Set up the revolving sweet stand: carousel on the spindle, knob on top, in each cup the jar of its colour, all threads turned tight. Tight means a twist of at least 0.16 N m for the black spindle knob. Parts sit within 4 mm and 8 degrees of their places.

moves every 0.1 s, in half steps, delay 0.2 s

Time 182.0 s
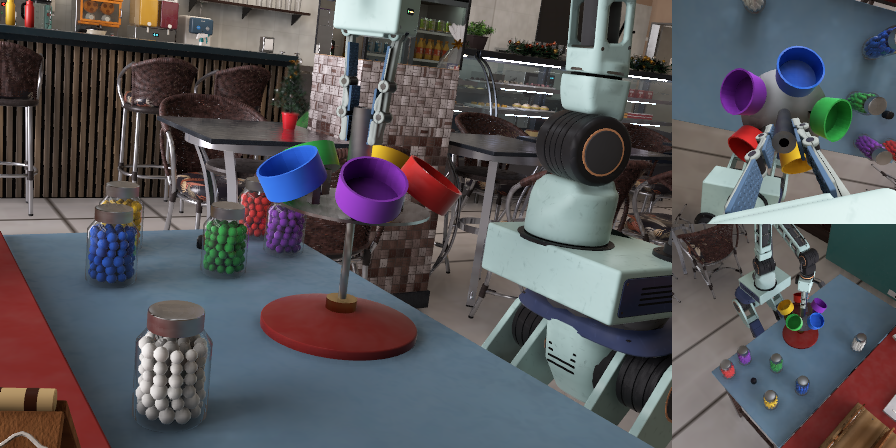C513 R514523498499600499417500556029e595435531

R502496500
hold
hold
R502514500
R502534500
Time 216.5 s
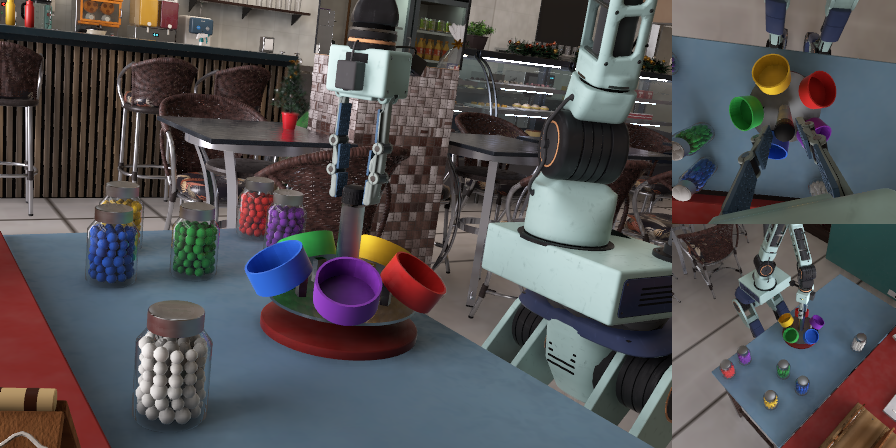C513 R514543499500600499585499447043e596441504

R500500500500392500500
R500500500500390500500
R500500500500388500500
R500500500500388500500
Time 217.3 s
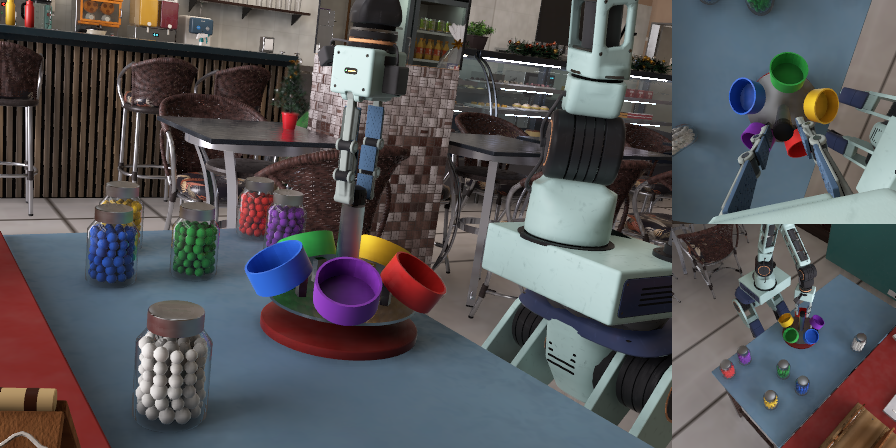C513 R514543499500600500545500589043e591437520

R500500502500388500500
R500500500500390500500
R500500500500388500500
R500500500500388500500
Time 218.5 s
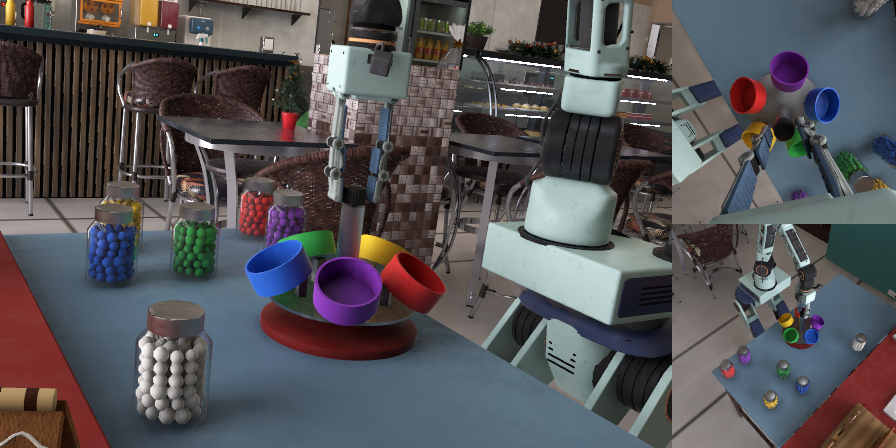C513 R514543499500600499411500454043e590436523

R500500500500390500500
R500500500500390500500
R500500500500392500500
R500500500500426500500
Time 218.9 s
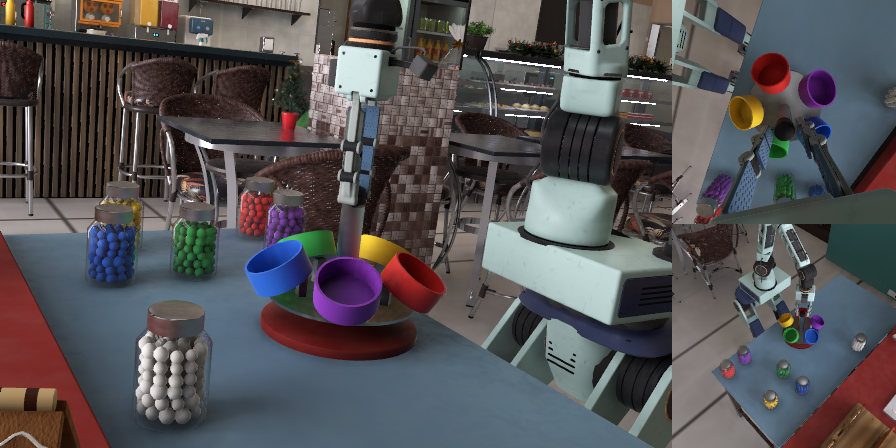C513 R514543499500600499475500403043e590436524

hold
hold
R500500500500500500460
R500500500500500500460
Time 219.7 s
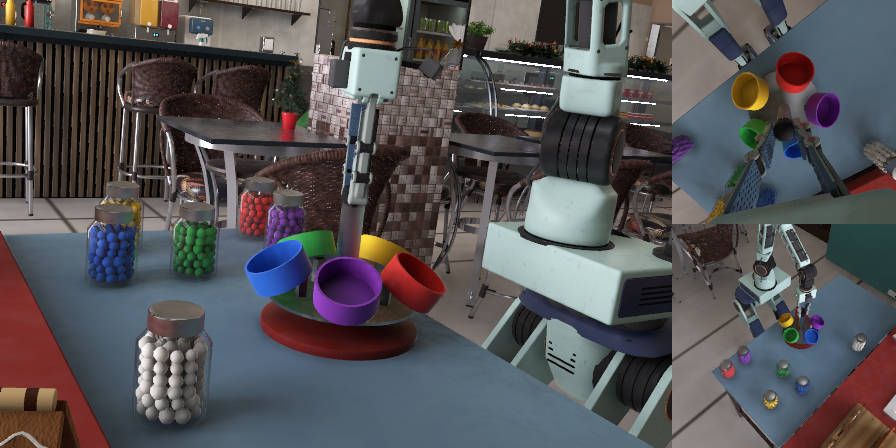C513 R514543499500600500518500402032e590436525

R500500502500504500500
R500500502500536500500
R500500500500576500500
R500500500500600500500
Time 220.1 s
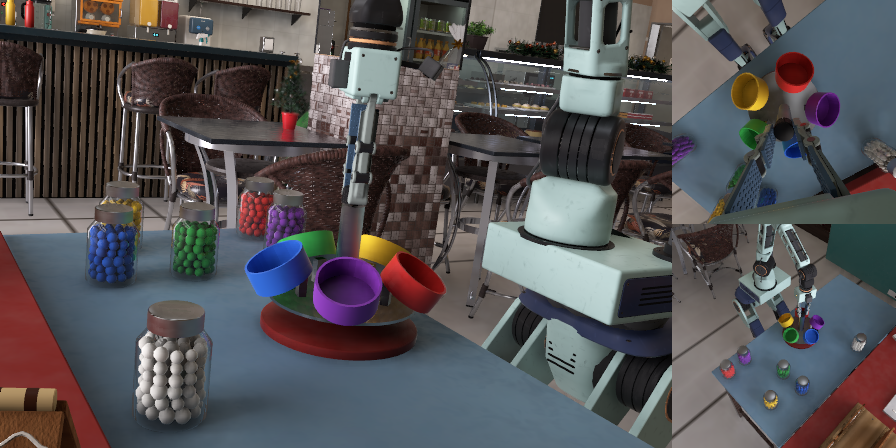C513 R514543499500600500514500401031e590436525

R500500502500604500500
R500500502500606500500
R500500502500602500500e504502491
R500500502500602500500
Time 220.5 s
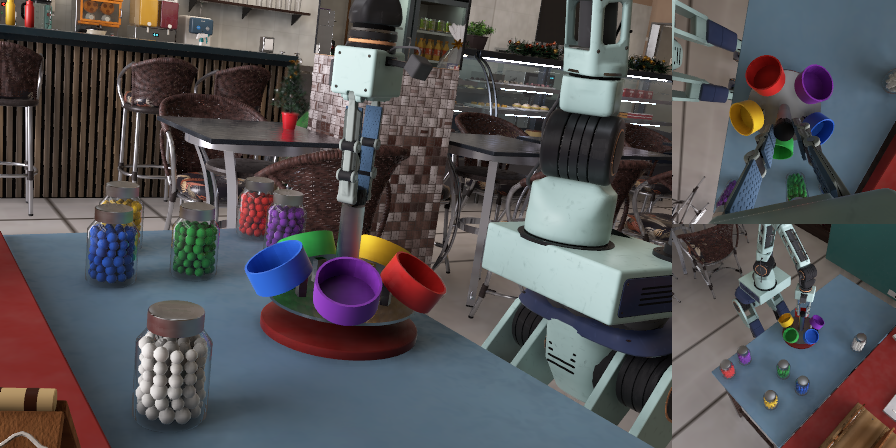C513 R514543498500600499443500418031e590436524

R500500502500606500500
R500500502500604500500
R500500502502604500500
R500500502502604500500
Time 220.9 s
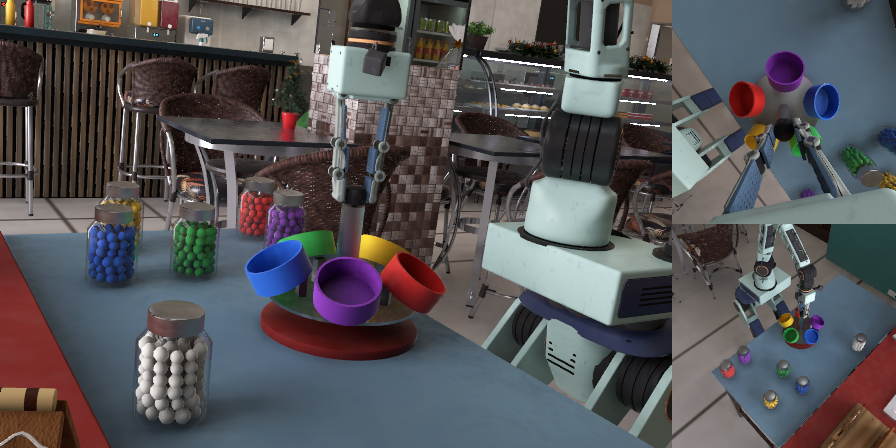C513 R514543498500600499402500482031e590436523

R500500502502606501500
R500500502500604500500
R500500502500604500500
R500500502502602500500
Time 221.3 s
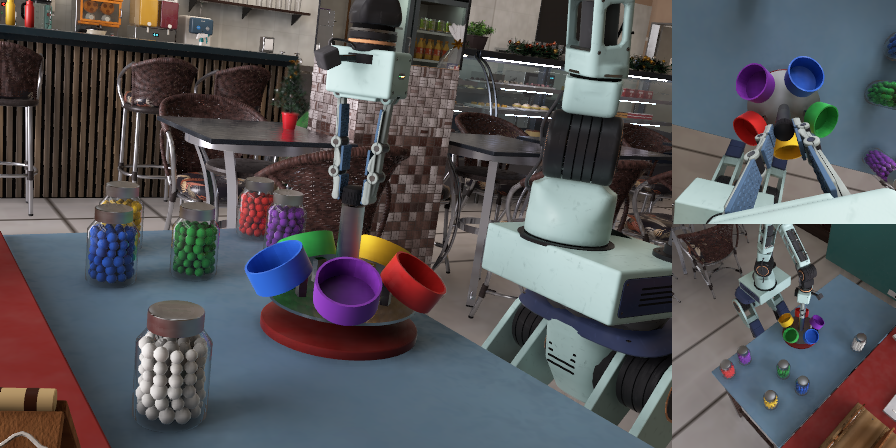C513 R514543498500600499412501548031e590436523

R500500502502606500500e503500489
R500500502502604500500
R500500502502604500500
R500500502502606500500
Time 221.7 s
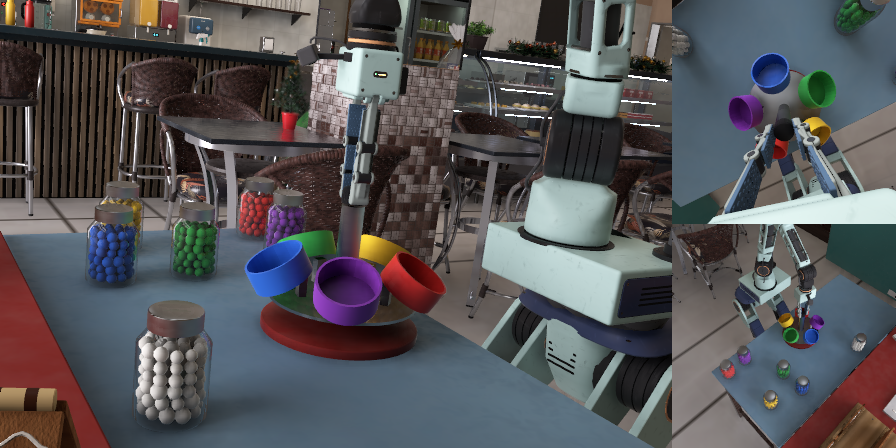C513 R514543499500600499482501598031e591436522

R500500502502606500500
R500500502502604500500e507502486
R500500502502602500500
R500500500502604500500
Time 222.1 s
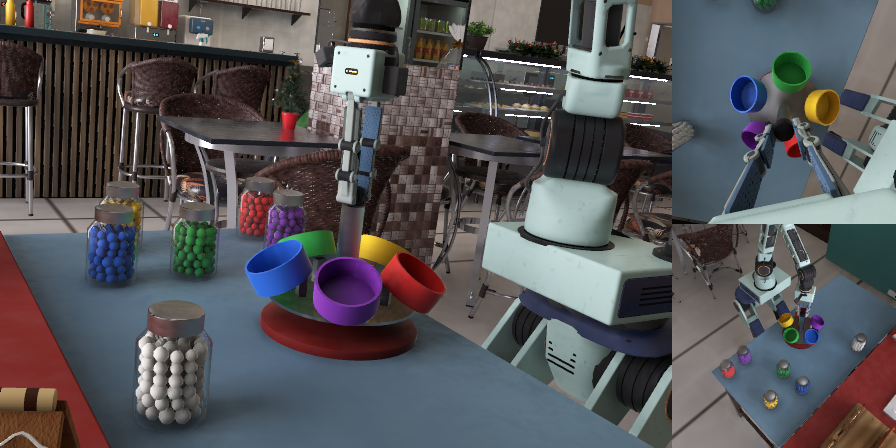C513 R514543499500600499558501582031e591436520

R500500500502604500500
R500500500502604500500e509504469
R500500500502604500500
R500500500502604500500
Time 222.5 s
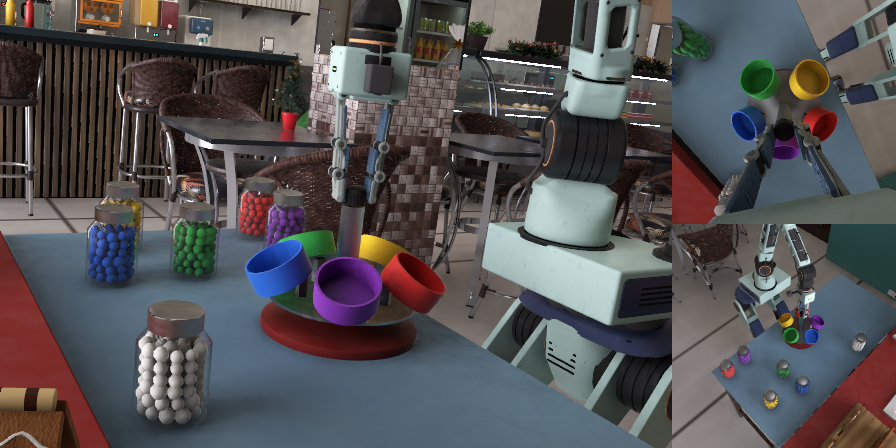C513 R514543499500600499599500517031e592437517

R500500502502602500500
R500498502502594500500
R500498502500582498500
R500498502500572500500
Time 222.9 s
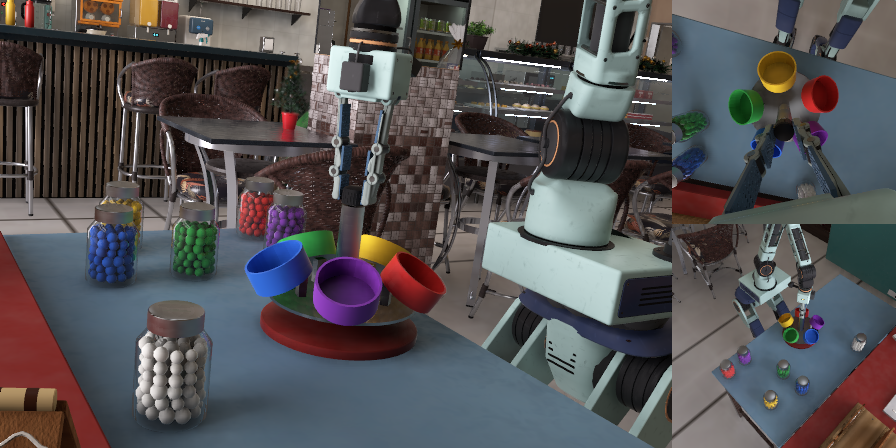C513 R514543499500600499582500443031e595439509

R500498502502562500500
R500498502501550498500
R500498502500540500500
R500498502500534500500e506520457
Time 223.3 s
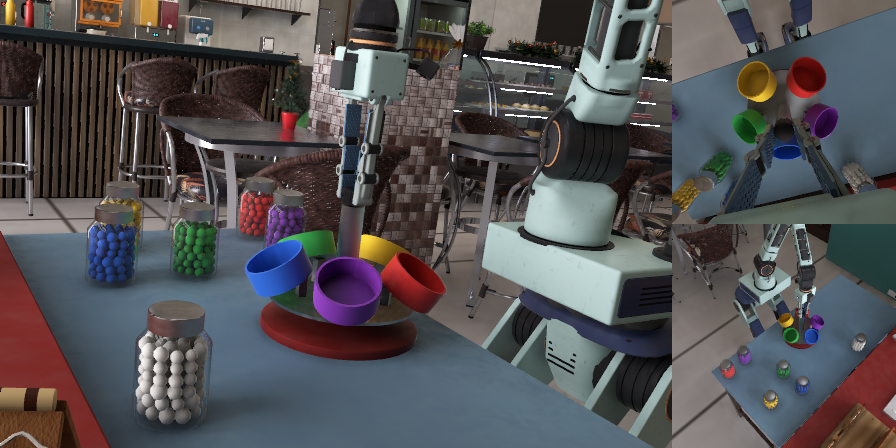C513 R514543499500600499543499410031e597442499

R500498502500528500500e505528447
R500498500502516500500
hold
R500498502500502500500
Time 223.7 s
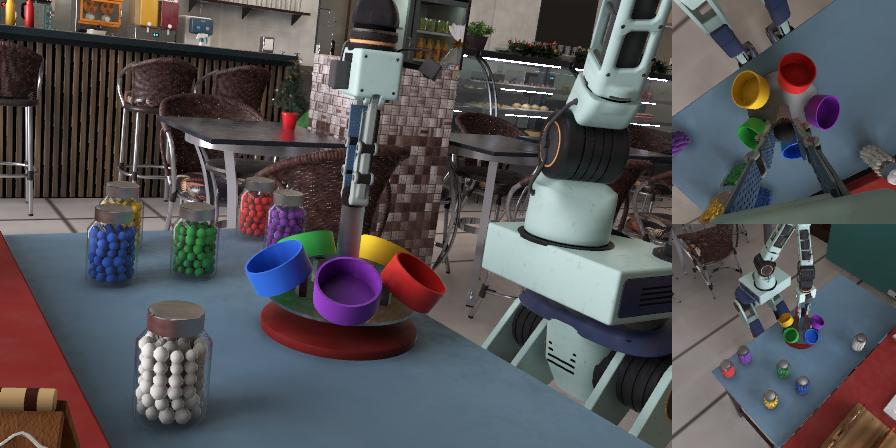C513 R514543499500600499523499403031e598446490

hold
R500498502500502500521
hold
hold
hold
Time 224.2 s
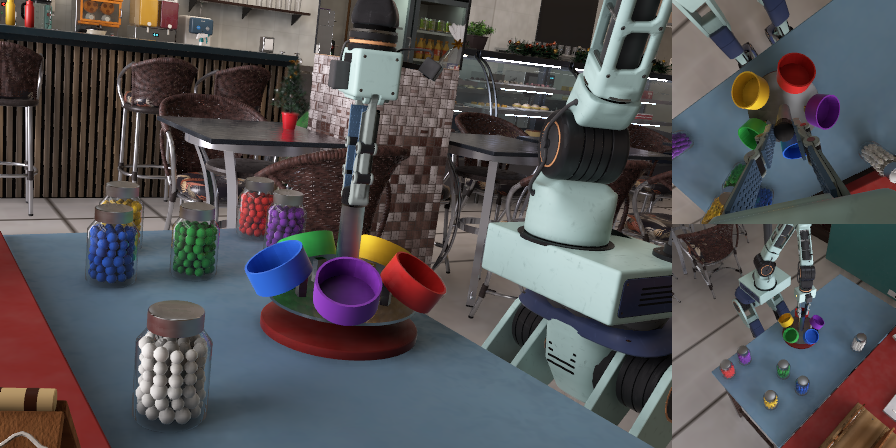C513 R514543499500600499521499402033e598447489

hold
hold
R500478500
R497456505502498500500e512506489
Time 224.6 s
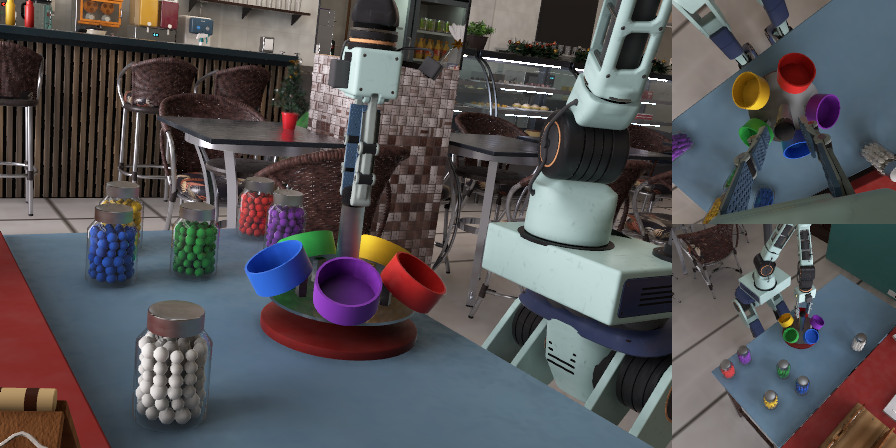C513 R514543499500600499520499402052e598447489

R488446528504484501500e503506489
R479452555509472502540
R472478579511462503540
R469506590513454503540
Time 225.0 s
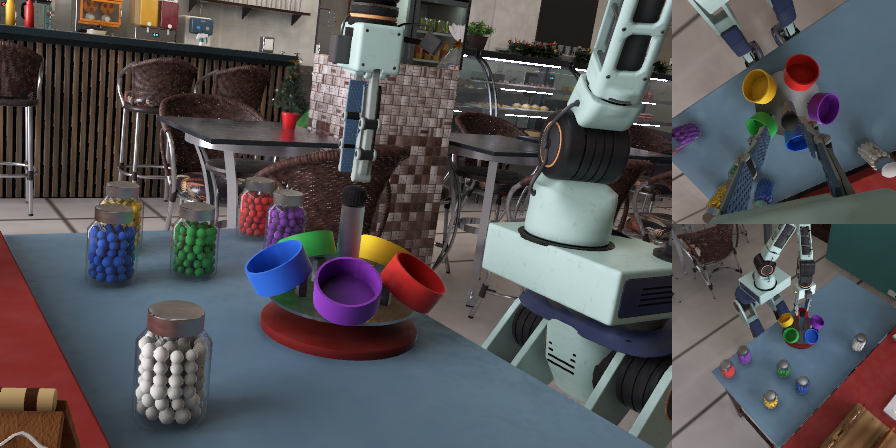C513 R513535501500600501525501403052e599448488

R466520595515452500540
R465522597516452500540
R466520595516452500540
R466520593516454500540
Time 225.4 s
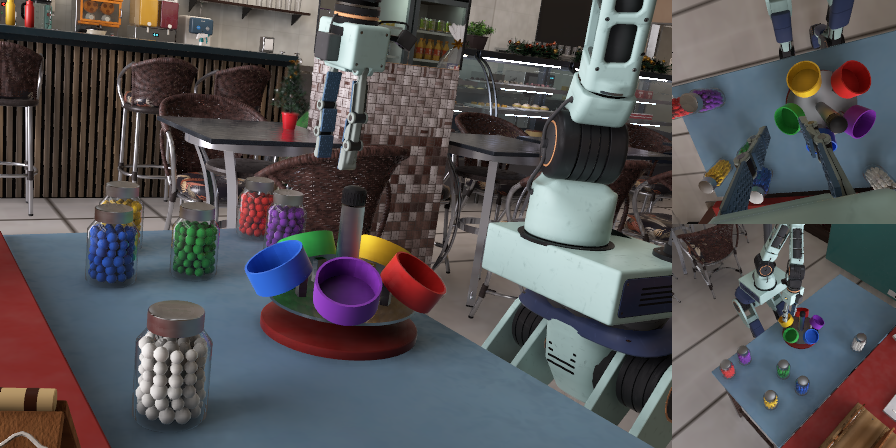C513 R507535520496600509555510417052e593444496

R466520595518454498536
R466520595517454496500
R466522595519454495500
R466522595519452495500
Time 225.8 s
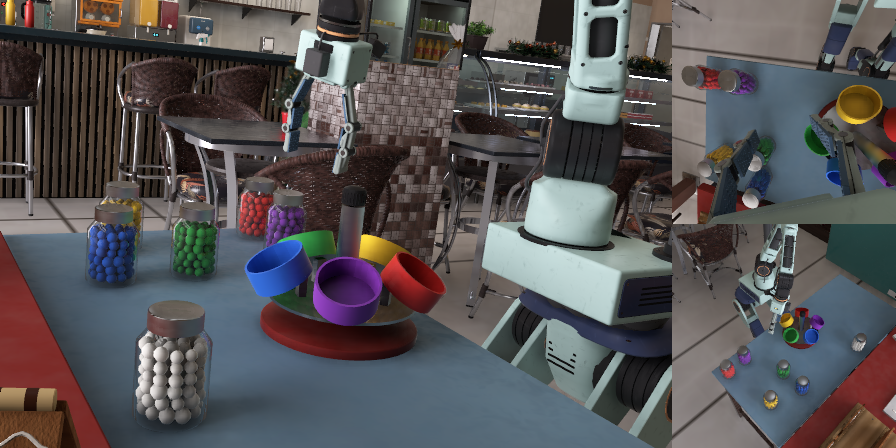C513 R499540544492598521583518447095e584442503

R466520595519452493500
R465520597521454493500
R464522596520456491500
R465520591520456491500
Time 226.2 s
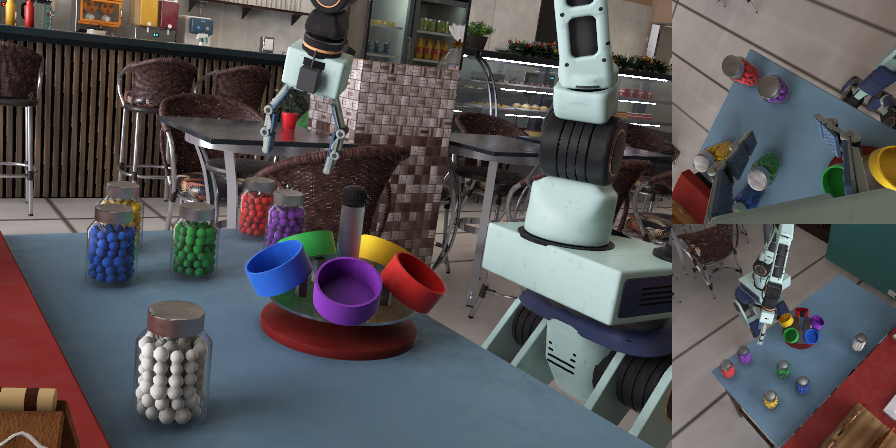C513 R491544565488595530597518483098e574443508

R466520593522456488500
R466522595522458488500
R467530591520462489500
R469536582516468490500
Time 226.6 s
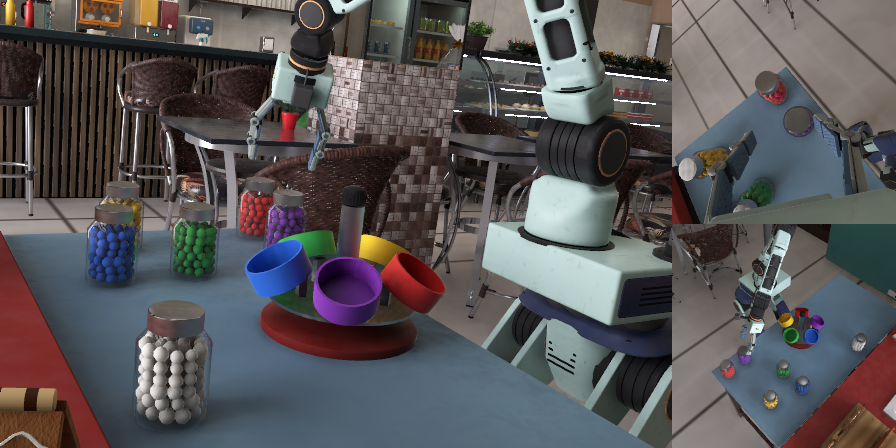C513 R484549586484590540598509518098e562447513

R477538557511480493500
R484536537506490499500
R494522516
hold
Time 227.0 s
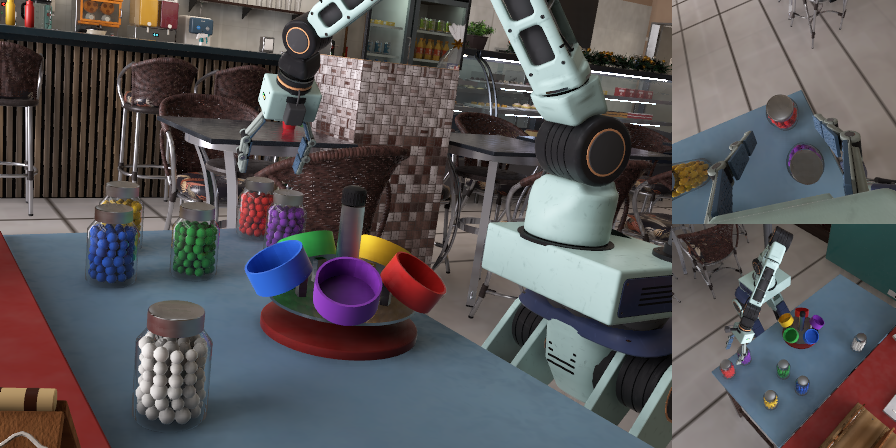C513 R478556602482587546593500538098e551452520

hold
R500500498
hold
hold
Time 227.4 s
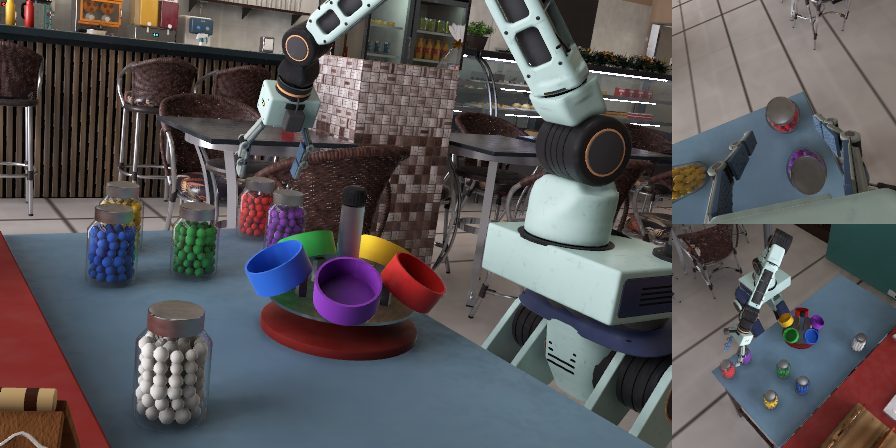C513 R477558603481587546592500538098e549453522

R496514507500498500500
R491532515
R490550525498500500500
R487560532
R486562534
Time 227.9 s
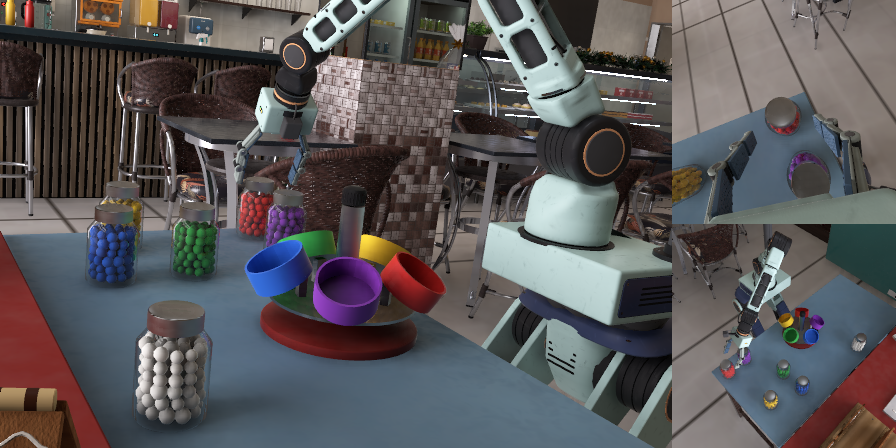C513 R476563605480587546592500539098e546455523

R487560530
R491542523
R495524514500498502460
R498512507500498502460
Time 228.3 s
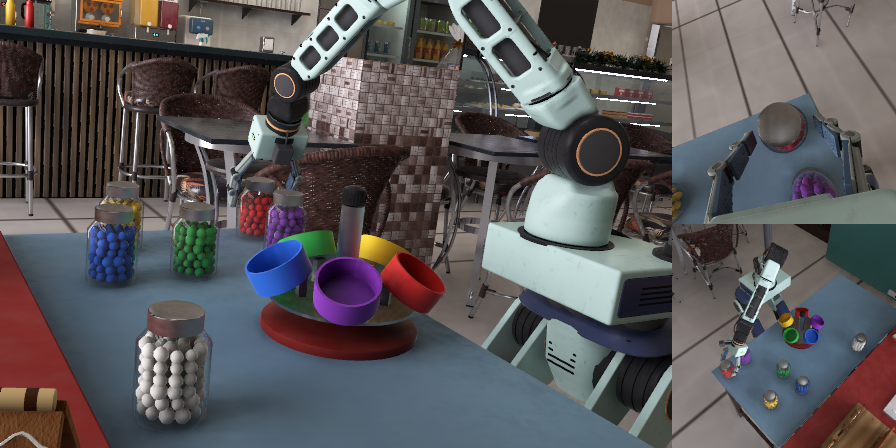C513 R474576612481587545592500539098e537462530

R500504502500500500460
R500500500500500500460
R500500500500500500460
R500500500500500500490
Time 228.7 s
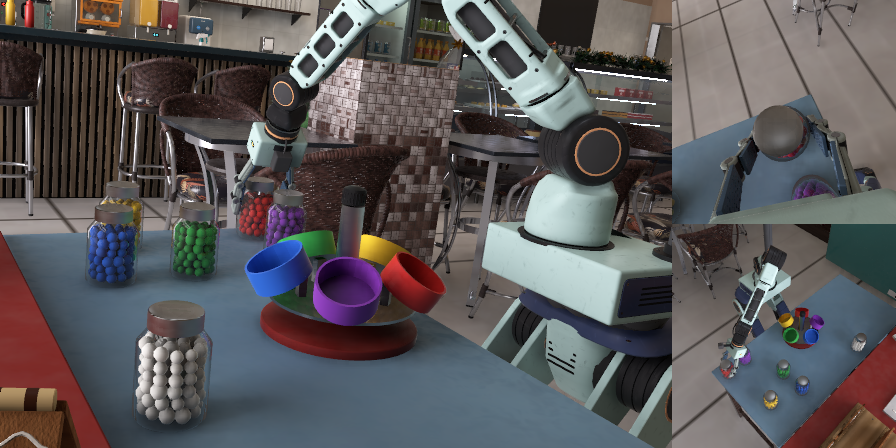C513 R473578614480587545592501539075e535464532

R500500500500500500490
R500500500500500500490
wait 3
Re492510484
Re487516472
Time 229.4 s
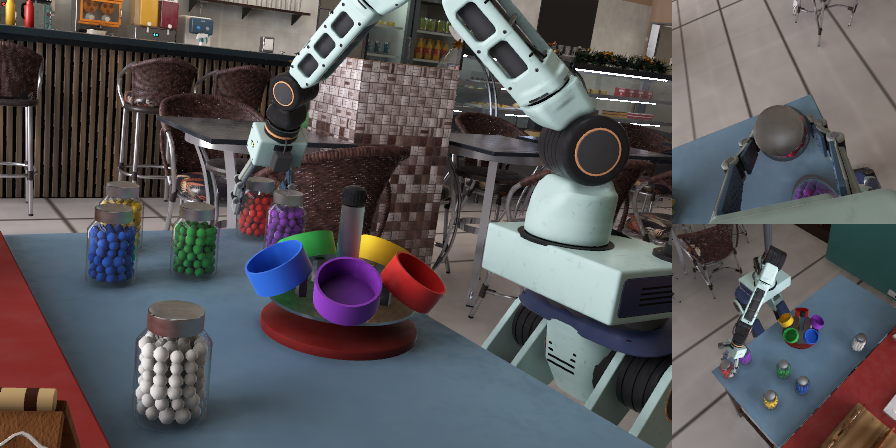C513 R473578614480587545592501539075e535464532

Re486518470
Re486518470
R500494500e491514473
R500474500e506496484
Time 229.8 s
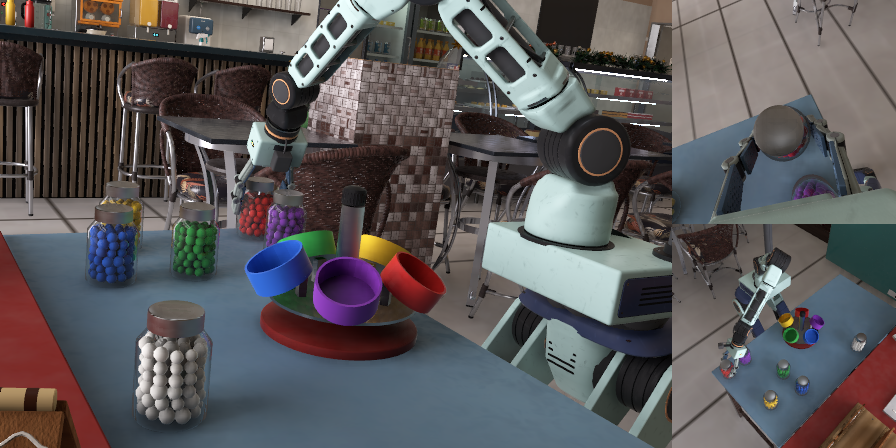C513 R473578614480587545592501539075e533466527

R502446500501498498500
R506418492502488493500
R510402483503476487500
R515404476503466481500
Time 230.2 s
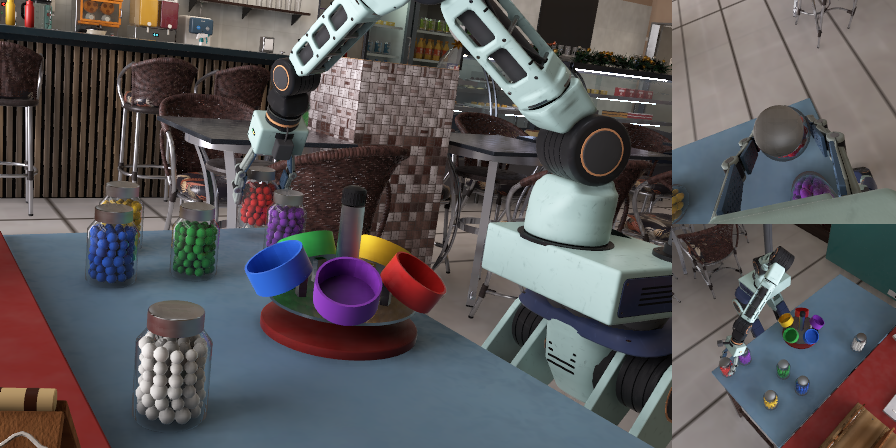C513 R473571613480587545591499541075e534466523

R517416471504458476500
R519428468506454474500
R520432466506452474500
R520436466504454476500
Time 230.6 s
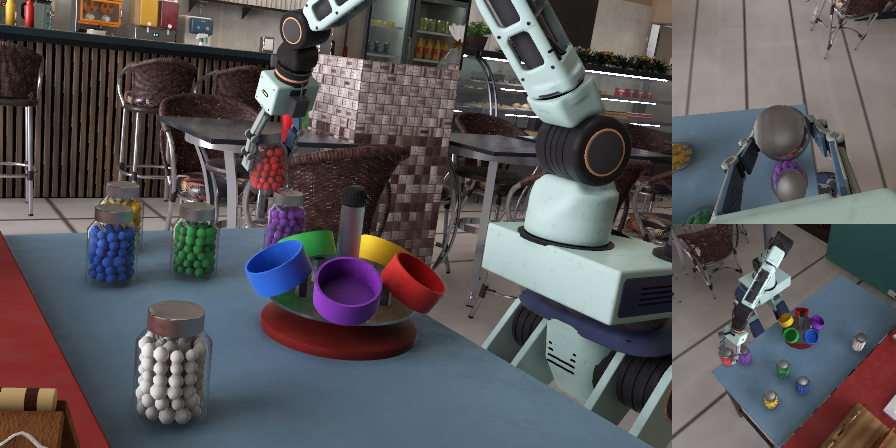C513 R477551608481589542575485564075e546455522

R522442466504454476500
R523450461504454476500
R525454459504454476500
R526460456502452477500
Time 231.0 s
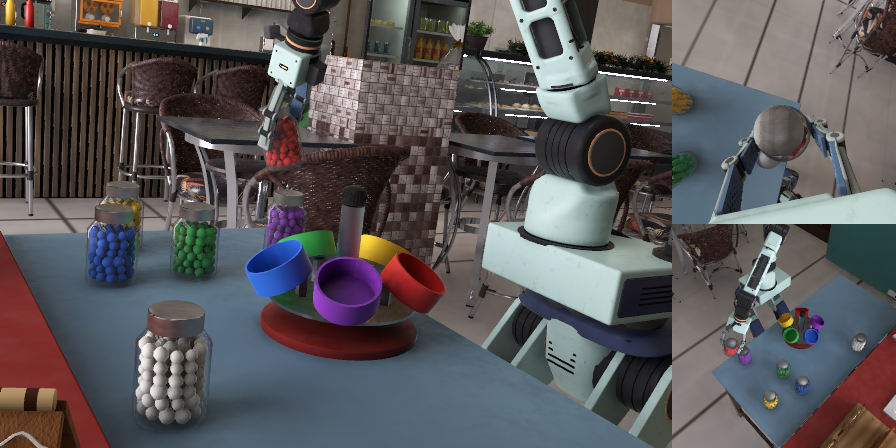C513 R481540601483590540549472583075e558447523

R528466454502452477500
R529472451502452477500
R531480449503452479500
R533486444501452479500
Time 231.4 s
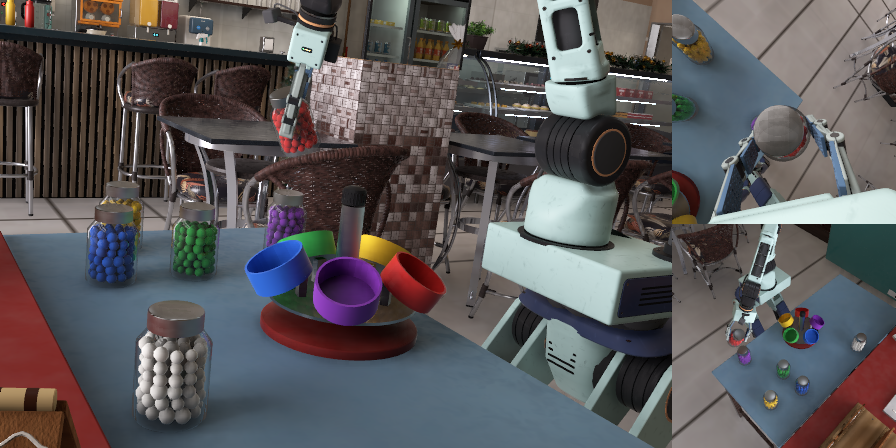C513 R487531592485592537510465593075e571441525

R535490444501452479500
R537496441501452479500
R537502441501454479500
R540506436501452479500
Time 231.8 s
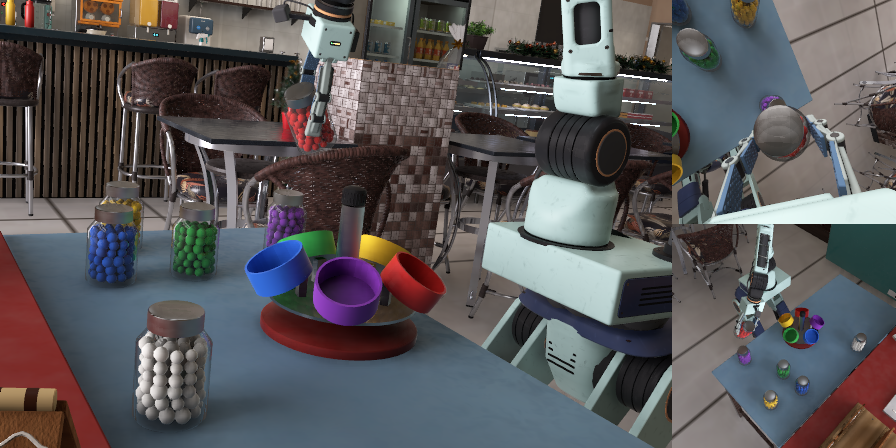C513 R495528578487594533466465587075e583437530

R540508436499452480500
R540510436500452482500
R540512436500452482500
R542512436500452482500
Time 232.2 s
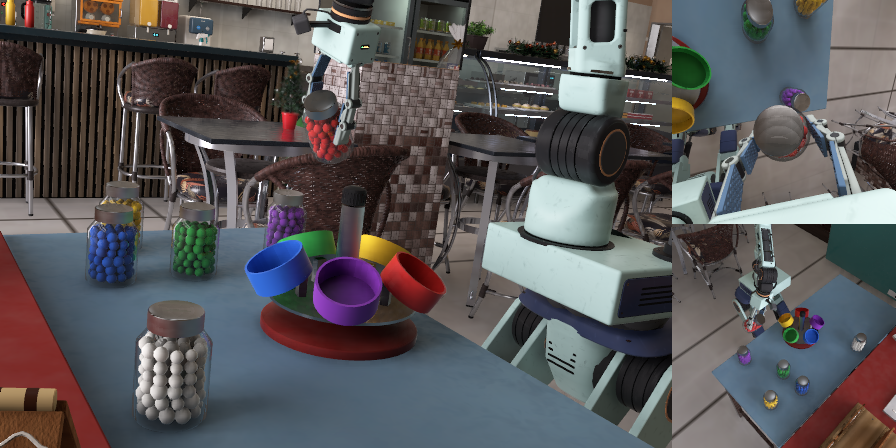C513 R503530565490595529432472567075e592435535

R540510436500452482500
R540510436500452482500
R539510435498450482500
R541510434498450484500
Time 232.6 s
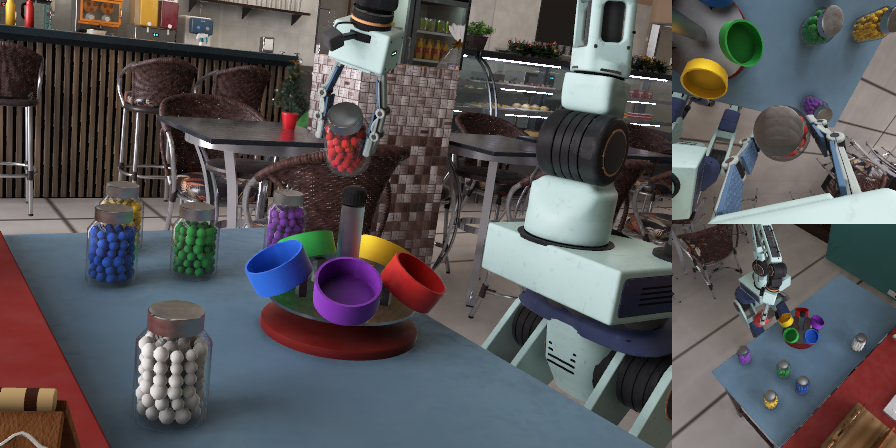C513 R511532552492596527411481541075e599435540

R540510436498450484500
R540510438498450484500e507502519
R540512436496450484500e503502520
R540510436497450486500
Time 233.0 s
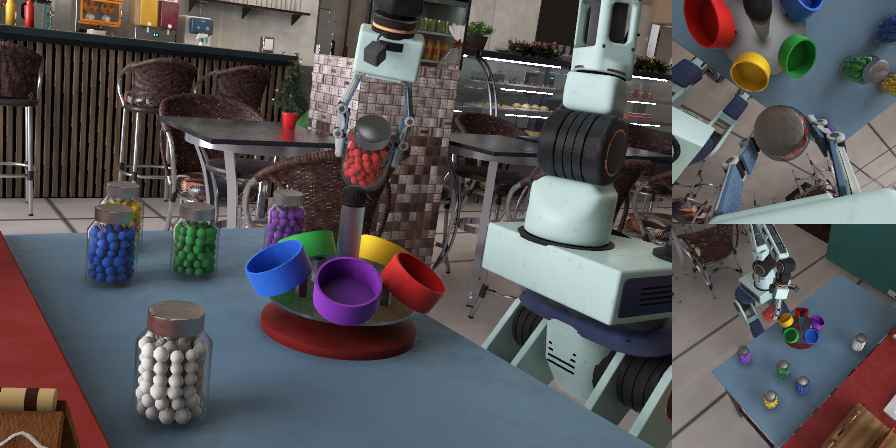C513 R520535538494597523400493504075e603435543

R540510436497452486500
R539510435497450486500
R540512436497450486500
R540510436495450487500
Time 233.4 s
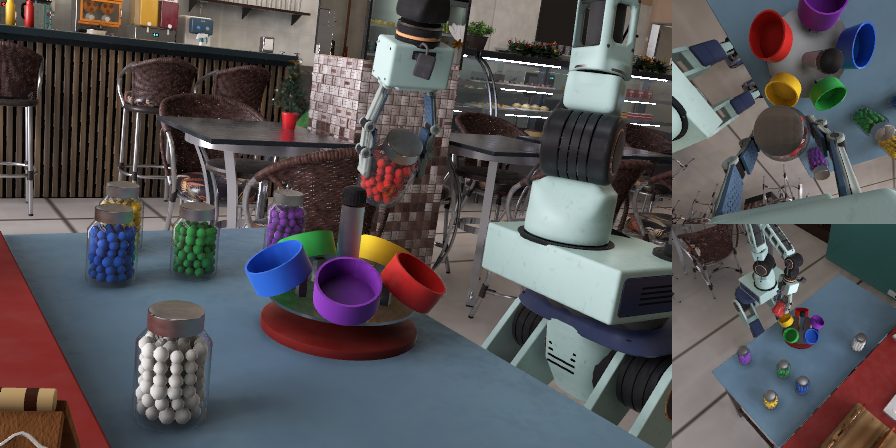C513 R529538524496598520406503467075e604436547

R540510436495450487500
R540510436495448489500
R541512434495448489500
R542510436495450489500
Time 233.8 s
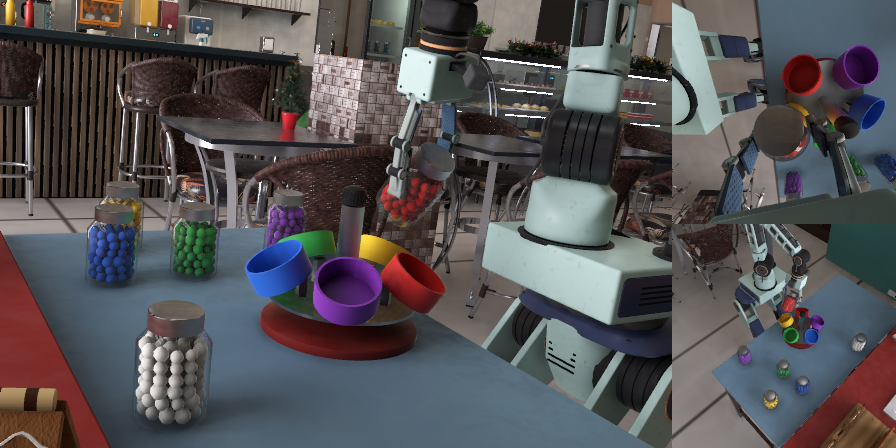C513 R539541508499599515430510430075e603435547

R538510439494450491500
R536512437494450491500
R531518443494454491500
R514528464496468493500
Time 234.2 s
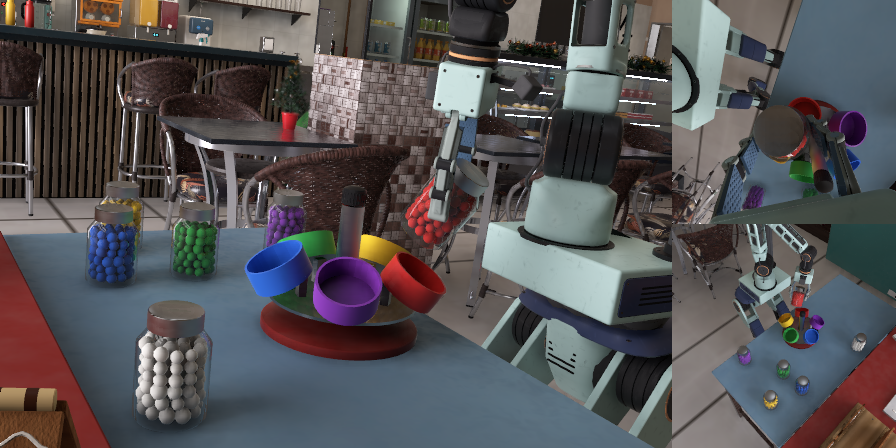C513 R547544494500599511464511407075e601435544

R498534484497482497500
R493520496
hold
hold
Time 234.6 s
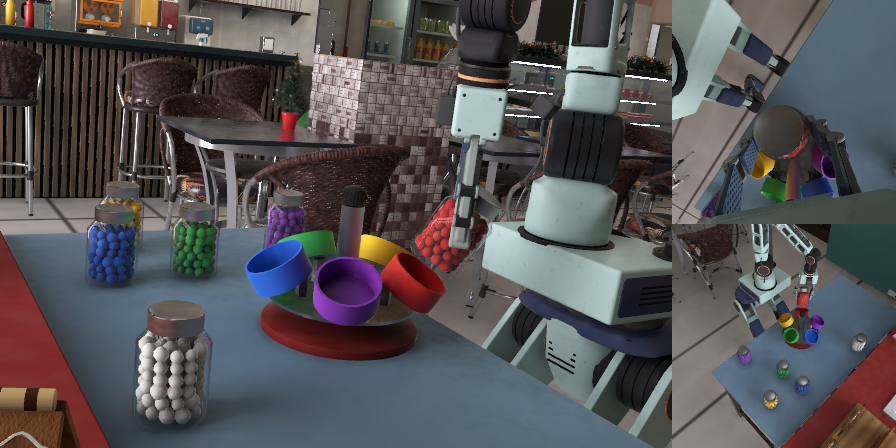C513 R550550487503600510485510402075e598435536

hold
hold
R497508503498498499500
R493516504
R487524505
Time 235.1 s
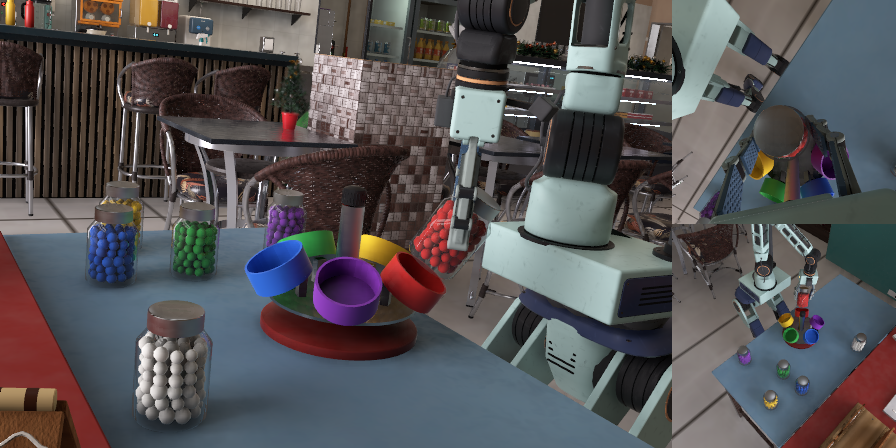C513 R549550487502600509484509402075e598435536

R483528506
R483530506
R483528506
R487520505
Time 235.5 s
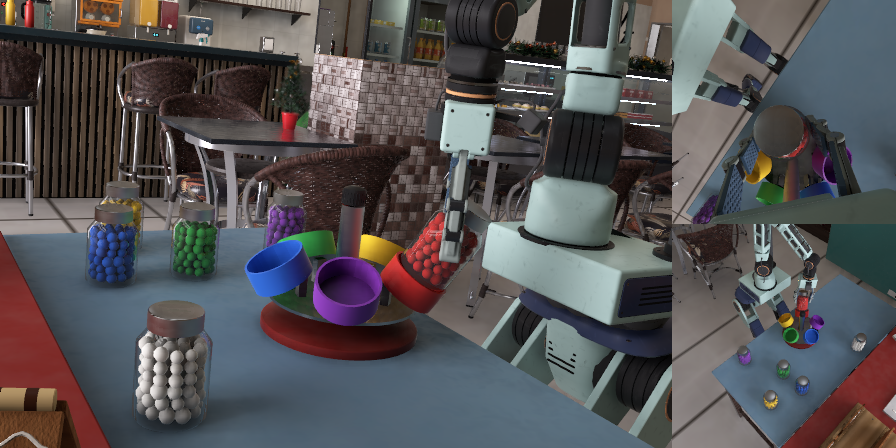C513 R547556488503600508485508401075e596435531

R491514504
R497506503
R498500500
hold
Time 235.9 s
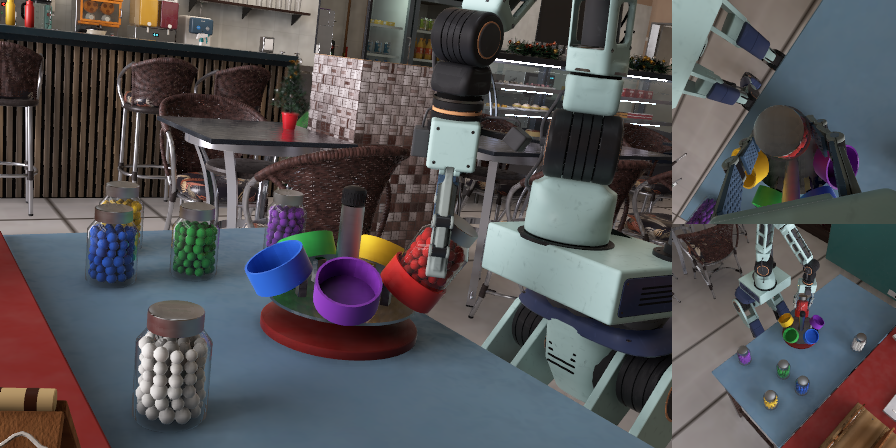C513 R544561489503600508485509401075e594435526

hold
R500500500500500500517
hold
hold
hold
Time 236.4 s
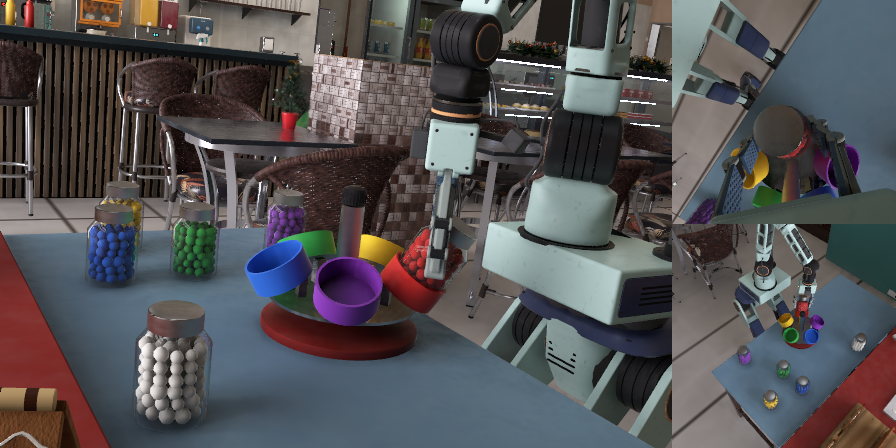C513 R544561489503600508485508401076e594435526

hold
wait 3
R505478497
R511452493
R515426494500504500500
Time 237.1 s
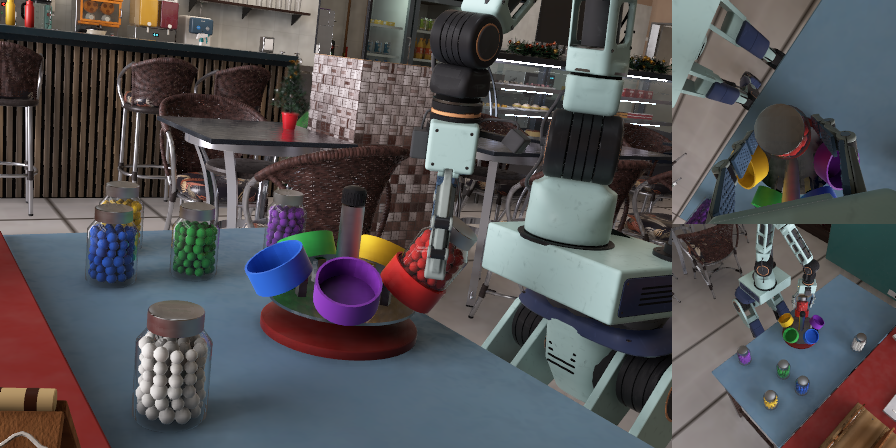C513 R544561489503600508485509401092e594435526

R513412503500512502506
R497420528500534506500
R477436555500558508500e520508573
R465460573499570511500e521508559
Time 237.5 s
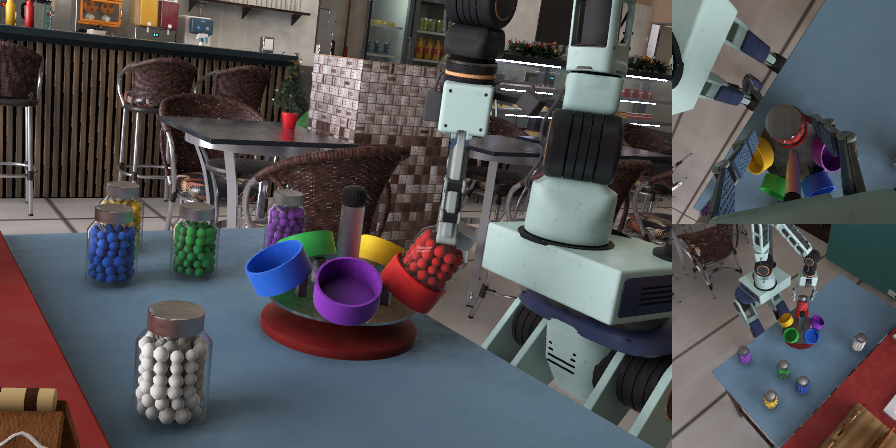C513 R546547488502600508481508402093e599435538

R460480578499572511500e525506541
R459492582499574511500
R458500581499572511500
R457506583497574513500
